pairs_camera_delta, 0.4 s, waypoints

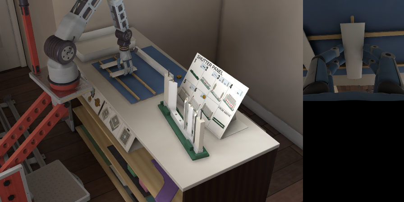R -164 -191 2595, 0 81 58, 51 50 -70, 45, tips 18 -30 146, 18 31 146, -18 31 146, -18 -30 146. Base. Camera 1404, 0 -81 -58

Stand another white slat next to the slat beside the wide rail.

position x=+68 y=+22 z=-136 rotation rx=+10.1 ry=-2.8 rz=-6.3 grip=-14 thumb thumb_x=+0 thumb_y=+6 thumb_z=-1 index index_x=+0 index_y=-9 index_z=-2 middle middle_x=+0 middle_y=-10 middle_z=-2 ring ring_x=+0 ring_y=+10 ring_z=-2 | base forward=+0 left=+0 turn_left=+0.0
